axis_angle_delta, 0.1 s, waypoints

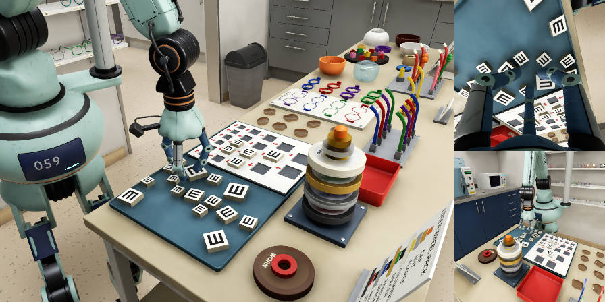R 335 220 55, -1 0 -100, -74 67 1, 32, tips 0 -24 146, 21 12 146, -21 12 147. Base. Camera 905 -59 485, -70 48 -52, 57 82 -2

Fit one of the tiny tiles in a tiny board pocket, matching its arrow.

position: 1.1 -2.8 -2.0; rotation: 0.01 0.00 1.00 4.5; gripper: 3.3; thumb: 0.0 -0.1 0.0; index: 0.0 0.0 0.0; middle: 0.0 0.0 0.0
base: 0.0 0.0 0.0
